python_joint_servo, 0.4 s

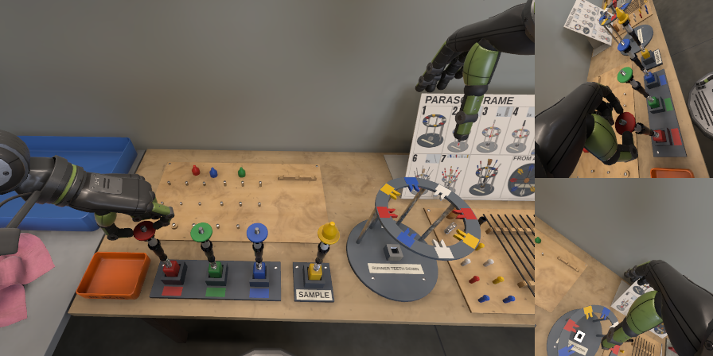R joints 108 63 -69 120 -96 97 -125, 423 -252 412, 0 0 -100, 100 0 0, 96, tips 15 -12 123, 21 106 124, 4 106 125, -13 107 122, -28 104 102. L joints 80 82 -80 131 104 -57 -26, 331 216 215, 0 0 -100, -32 95 0, 19, tips 17 -22 107, 17 -69 109, 6 -44 66, -10 -42 59, -21 -41 53. Torso joints 421. Base. Head 0 49. Camera 100 0 621, 66 0 -75, 0 -100 0
right.servo_j([1.878, 1.098, -1.206, 2.087, -1.673, 1.699, -2.186])
right.gripper.move(0.096)
right.move_thumb(0.015, -0.012, 0.123)
right.move_index(0.021, 0.106, 0.124)
right.move_middle(0.004, 0.106, 0.125)
right.move_ring(-0.013, 0.107, 0.122)
right.move_little(-0.028, 0.104, 0.102)
left.servo_j([1.398, 1.424, -1.396, 2.293, 1.821, -0.995, -0.454])
left.gripper.move(0.019)
left.move_thumb(0.017, -0.022, 0.107)
left.move_index(0.017, -0.069, 0.109)
left.move_middle(0.006, -0.044, 0.066)
left.move_ring(-0.010, -0.042, 0.059)
left.move_little(-0.021, -0.041, 0.053)
torso.move(0.421)
base.move(0.000, 0.000, 0.000)
head.move(-0.001, 0.850)

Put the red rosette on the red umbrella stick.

left.servo_j([1.395, 1.424, -1.397, 2.292, 1.819, -0.993, -0.454])
left.gripper.move(0.004)
left.move_thumb(0.018, -0.025, 0.106)
left.move_index(0.017, -0.064, 0.106)
left.move_middle(0.006, -0.044, 0.067)
